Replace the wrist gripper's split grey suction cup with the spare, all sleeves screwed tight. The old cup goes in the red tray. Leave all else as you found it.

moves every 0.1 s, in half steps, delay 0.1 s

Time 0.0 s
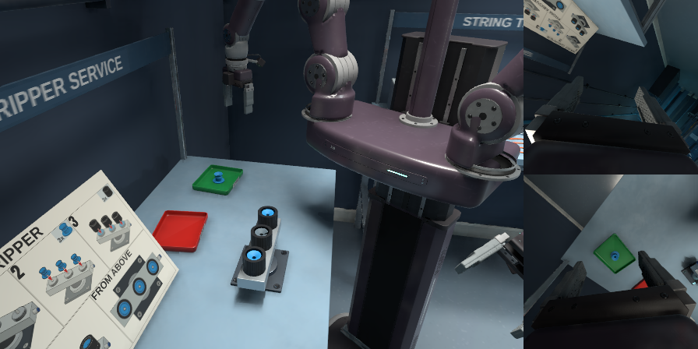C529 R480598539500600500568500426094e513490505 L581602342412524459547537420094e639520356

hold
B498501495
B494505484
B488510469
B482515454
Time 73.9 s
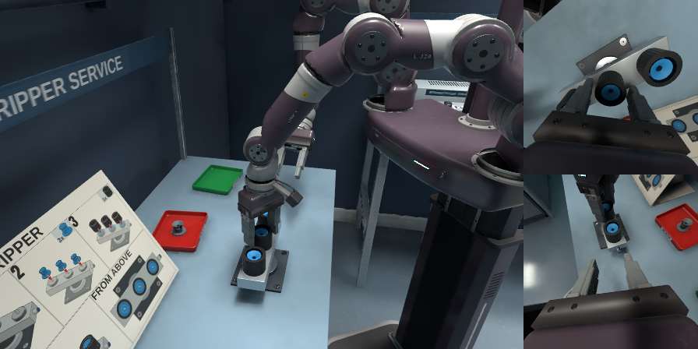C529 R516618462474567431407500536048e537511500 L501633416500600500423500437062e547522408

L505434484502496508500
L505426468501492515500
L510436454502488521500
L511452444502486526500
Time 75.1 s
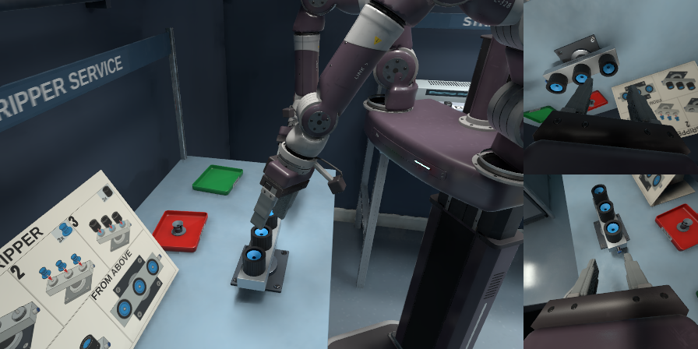C529 R516618461474567431407500536048e537511500 L503608396466594500439477424062e565498396

hold
hold
hold
hold
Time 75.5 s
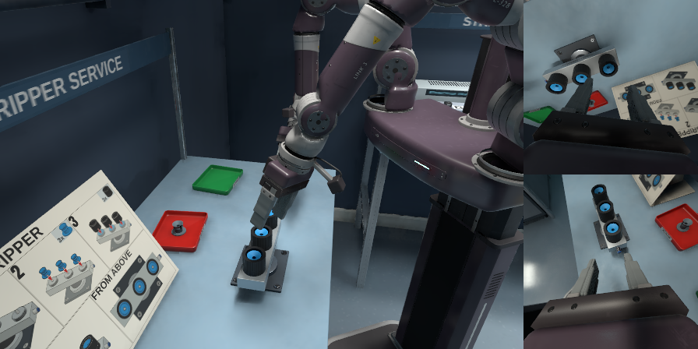C529 R516618461474567431407500536048e537511500 L503608396466594500439477424062e565498396

hold
hold
hold
hold
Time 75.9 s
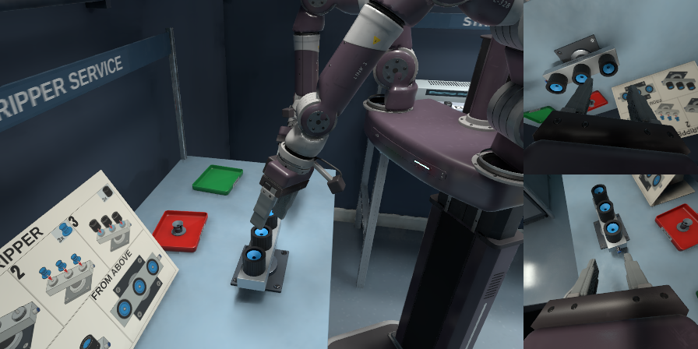C529 R516618461474567431407500536048e537511500 L503608396466594500439477424062e565498396

hold
hold
hold
hold
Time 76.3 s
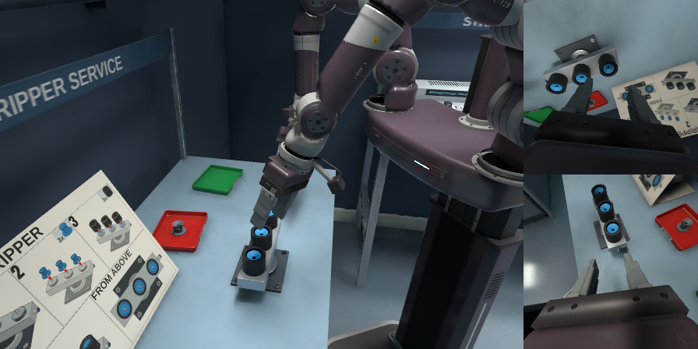C529 R516618461474567431407500536048e537511500 L503608396466594500439477424062e565498396

done
